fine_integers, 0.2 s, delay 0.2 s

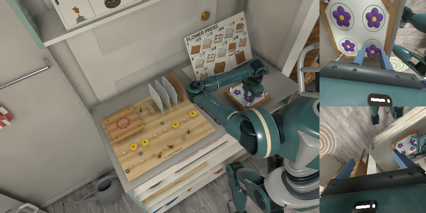R 286 -205 322, 0 0 -100, 0 100 0, 110. L 365 66 58, 0 0 -100, -98 -18 0, 40. Base. Camera -301 538 980, 62 0 -79, -15 -98 -12
28645,-20517,32154,2,31414,-5,11000,36452,6554,5805,-24107,20140,18,3953,0,0,0

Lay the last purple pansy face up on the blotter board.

28643,-20526,32146,9,31416,-1,11000,36508,6498,5090,-24108,20151,-8,3756,-12,7,0
